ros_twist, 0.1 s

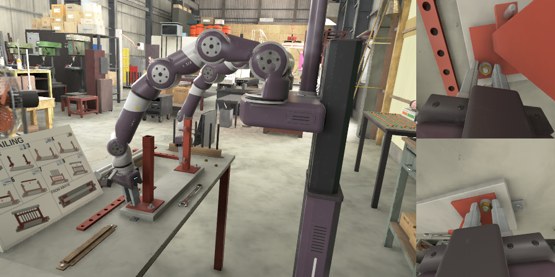R 478 -271 45, -11 26 -96, -20 -95 -23, 24. L 485 203 46, -8 -26 -96, -94 33 -1, 27. Base. Camera -32 1077 527, 27 -93 -24, -96 -29 5

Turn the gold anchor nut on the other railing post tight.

right_twist: {linear: {x: 0.002, y: -0.001, z: -0.003}, angular: {x: 0.11, y: -0.27, z: 0.98}}
right_gripper: {position: 0.022}
left_twist: {linear: {x: 0.000, y: 0.000, z: 0.000}, angular: {x: 0.05, y: 0.27, z: 0.98}}
left_gripper: {position: 0.032}
cmd_vel: {linear: {x: 0.000, y: 0.000}, angular: {z: 0.00}}
